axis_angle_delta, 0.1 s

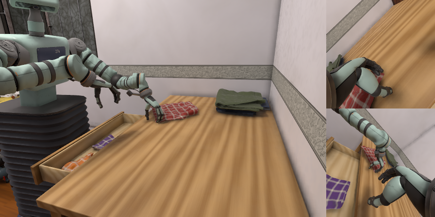R 441 -129 925, 10 10 -99, 68 72 14, 52, tips 13 7 105, 18 71 105, 3 72 105. L 577 35 795, -8 -9 -99, -96 28 5, 44, tips 12 -11 105, 18 -68 105, 3 -68 105. Base. Camera 843 -876 1160, -22 93 -31, 98 21 -4

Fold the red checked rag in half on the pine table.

right position: 0.1 0.0 -0.1; rotation: 0.09 0.13 -0.99 0.5; gripper: 5.2; thumb: 0.0 0.0 0.0; index: 0.0 0.0 0.0; middle: 0.0 0.0 0.0
left position: 0.0 0.1 0.3; rotation: -0.05 -1.00 0.00 0.6; gripper: 4.4; thumb: 0.0 0.0 0.0; index: 0.0 0.0 0.0; middle: 0.1 0.1 0.1
base: 0.0 0.0 0.0
